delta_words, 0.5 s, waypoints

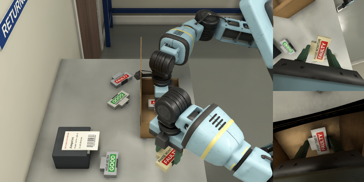R 81 918 883, 0 100 -1, 1 1 100, 66. L 86 809 580, 0 100 0, 76 0 -65, 55. Base. Camera 935, -1 69 72, 100 1 0

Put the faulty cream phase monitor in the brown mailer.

R up 45 away 1 tipaway 0 L up 1 away 45 cw 10 close 5 B500500500
